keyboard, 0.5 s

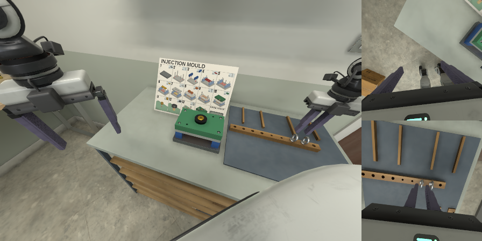R 516 386 333, 0 100 0, 94 0 -34, 24. L -250 265 209, 0 100 0, 92 0 40, 128. Base. Camera 489, 0 70 71, 100 0 0

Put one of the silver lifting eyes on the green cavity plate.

R> f23 s1
